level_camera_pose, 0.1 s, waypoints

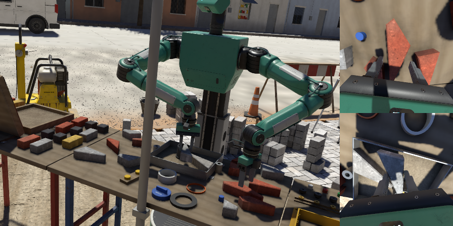R 137 642 1516, 0 100 0, -100 0 1, 38. L 386 675 1299, 0 100 -1, 71 0 71, 65. Base. Camera 748, 3 30 95, 100 -9 0
R534660629500600500400500501038 L597669575500600499571500571065 B500500500

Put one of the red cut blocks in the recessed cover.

R534661629500600500400500501027 L596669575501600499571500571065 B500499500
